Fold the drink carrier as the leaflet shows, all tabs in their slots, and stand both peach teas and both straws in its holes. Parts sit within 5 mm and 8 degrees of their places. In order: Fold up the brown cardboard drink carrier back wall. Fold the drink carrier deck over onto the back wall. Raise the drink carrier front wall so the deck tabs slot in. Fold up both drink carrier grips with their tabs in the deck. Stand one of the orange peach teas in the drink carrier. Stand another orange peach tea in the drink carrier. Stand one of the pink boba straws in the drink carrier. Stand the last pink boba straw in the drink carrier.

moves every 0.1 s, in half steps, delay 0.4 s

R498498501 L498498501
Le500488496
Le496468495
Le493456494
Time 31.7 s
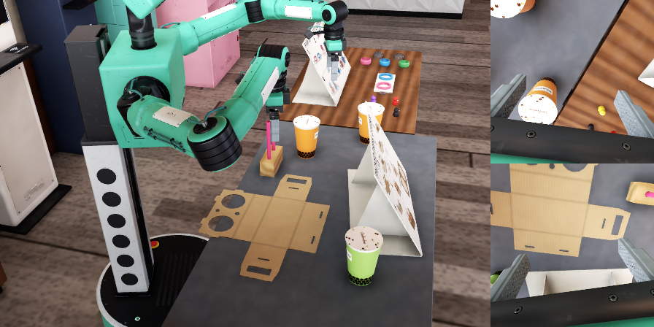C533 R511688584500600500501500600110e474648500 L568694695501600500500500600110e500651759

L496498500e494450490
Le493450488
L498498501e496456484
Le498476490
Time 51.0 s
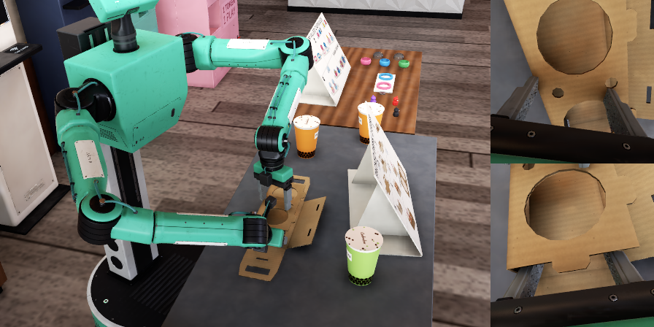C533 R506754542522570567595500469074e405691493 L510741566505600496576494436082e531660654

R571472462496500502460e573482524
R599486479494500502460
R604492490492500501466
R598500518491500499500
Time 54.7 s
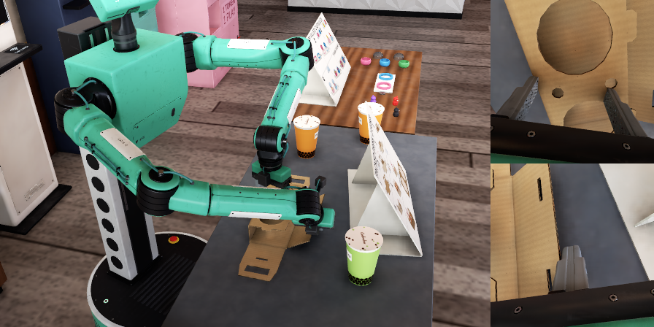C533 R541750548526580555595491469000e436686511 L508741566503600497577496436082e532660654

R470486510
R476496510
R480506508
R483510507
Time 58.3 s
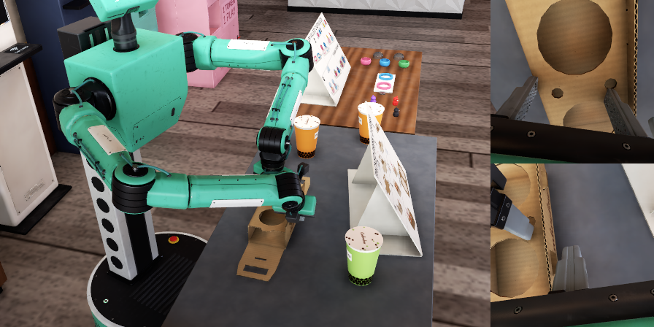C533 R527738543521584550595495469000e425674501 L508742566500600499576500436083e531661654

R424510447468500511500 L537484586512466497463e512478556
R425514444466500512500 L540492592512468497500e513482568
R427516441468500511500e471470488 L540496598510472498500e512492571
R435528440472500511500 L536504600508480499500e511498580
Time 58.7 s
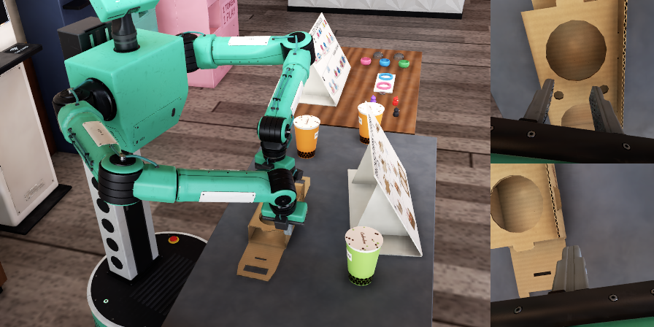C533 R513737525510595528595499468000e416663495 L512733575504600502584498445027e534655663

R447540438478500509500 L534512600506488498500e508502583
R463546446485500506500 L533520601504494498500e505508591
R479540459491498504500 L530526600e500512586
R491524478 L528542595510500498500
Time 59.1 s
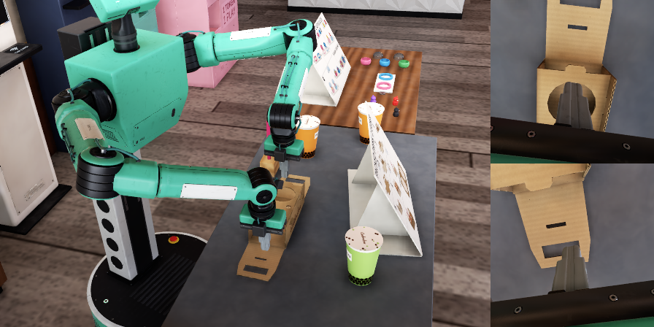C533 R499740514503600508595499468000e409658493 L520732592504599510593500463000e536652675

L526556585517500495500
L518558566521500494500
R498500501 L512548545521500494500
L505528522
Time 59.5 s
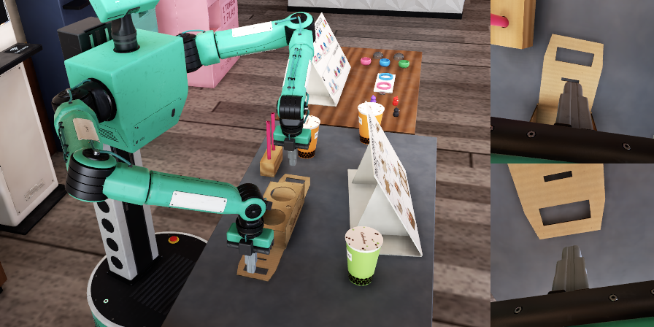C533 R491748502498600496595500469000e406659491 L527736613504599512595500469000e537653695

L501510508
L499500503501500497500
hold
hold
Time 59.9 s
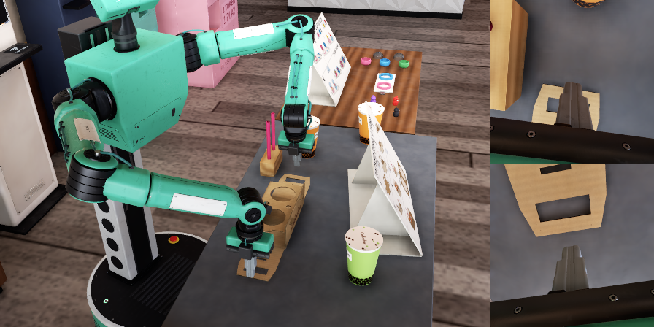C533 R491750501498600495595500469000e406659491 L532749628508596527595501469000e537658698

hold
hold
L498496501
hold
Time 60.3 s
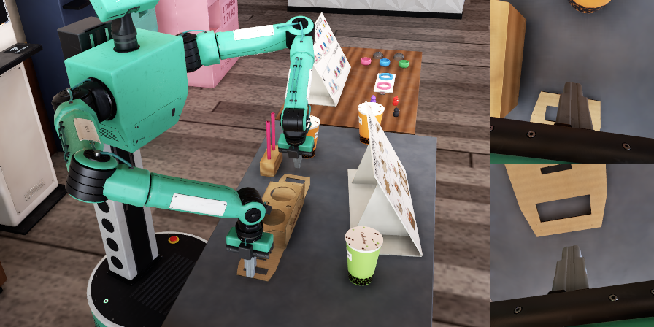C533 R491750501498600495595500469000e406659491 L532749628509596528595500469000e537658698

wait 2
R496518502499502498500 L502520499500502500500
R494536500 L504538498
R494538500500502500500 L504542498e502520480
R497528503 L501530497
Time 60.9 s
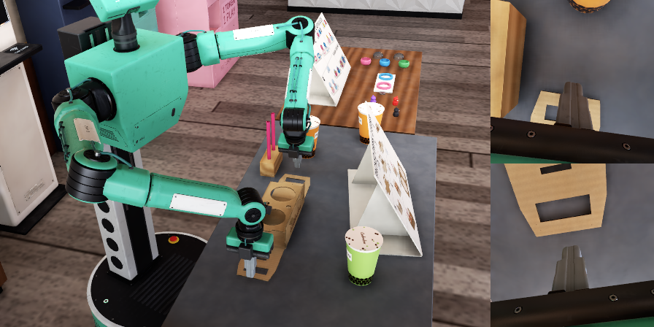C533 R491750501498600495595500469000e406659491 L532749628509596528595500469000e537657697

R500514506 L497516497
R500504506 L494506496
R503502512 L494506491
R504502516 L492506486
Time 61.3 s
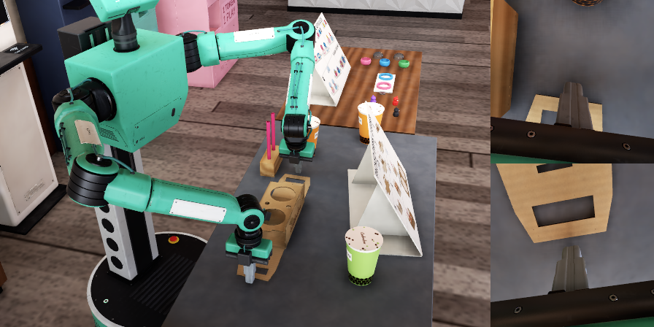C533 R490756501498600495595500468000e407663491 L533756627510596528595500468000e538661695

R505502517 L491504482
R505502517 L490504480
R503500514 L491502484
R504496516 L491498484
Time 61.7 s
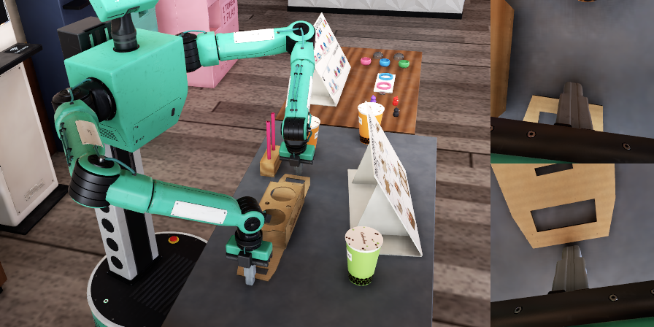C533 R490757502499600494595500467000e407663491 L533756627510595529595499468000e538661694

R504490516 L491492484491502504500
R504482516 L491486484489502505500
R504474520507498497500 L492476486486500503500
R505470522 L492470486486500503500
